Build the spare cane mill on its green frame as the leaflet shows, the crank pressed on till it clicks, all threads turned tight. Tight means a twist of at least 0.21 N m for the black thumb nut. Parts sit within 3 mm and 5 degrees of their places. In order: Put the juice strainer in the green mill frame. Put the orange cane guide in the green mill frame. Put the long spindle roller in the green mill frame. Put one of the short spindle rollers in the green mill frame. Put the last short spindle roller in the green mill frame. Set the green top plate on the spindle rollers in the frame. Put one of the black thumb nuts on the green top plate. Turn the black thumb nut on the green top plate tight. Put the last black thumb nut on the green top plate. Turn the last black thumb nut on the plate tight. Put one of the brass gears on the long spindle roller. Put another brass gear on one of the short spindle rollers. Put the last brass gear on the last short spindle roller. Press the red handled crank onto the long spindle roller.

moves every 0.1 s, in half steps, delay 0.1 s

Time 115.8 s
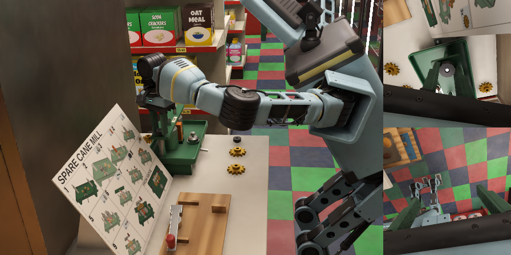C526 R567616692499600500517500599110e634577726 L465651552501600500425501567028e523615507

L500500500502556500500
L500500500502554500500
L500500500502554500500e500496500
L500500500502556500500
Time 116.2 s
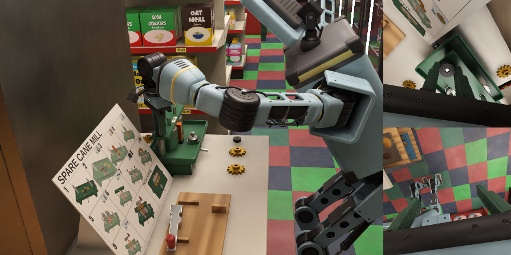C526 R567616692499600500517500599110e634577726 L465651552501600499464501593028e523615507

L500500500502552500500
L500500500502532498500
hold
hold
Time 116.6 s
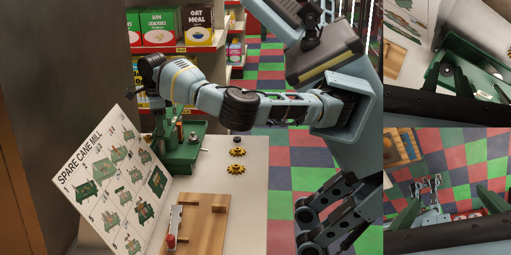C526 R567615692499600500517500599110e634577726 L465651552501600499488501599028e523615507

L500500500502512500500
L500500500502524500500
L500500500502528500500
L500500500502528500500
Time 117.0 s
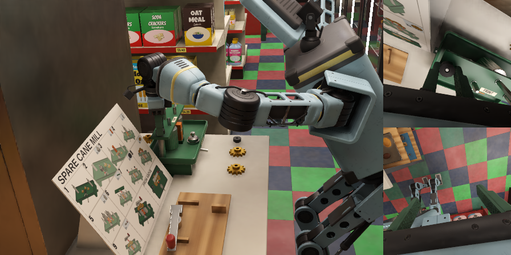C526 R567615692499600500517500599110e634577726 L465651552501600499499501600028e523615507

L500500500502528500500
L500500502504526499500
L500500502504516499500
hold
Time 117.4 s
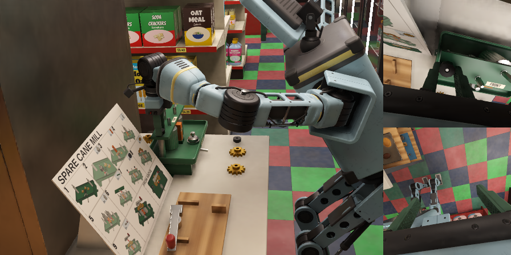C526 R567615692499600500517500599110e634577726 L465651552501600499518501598028e523616507

hold
L500500500502500500510
L500500500502500500509
hold
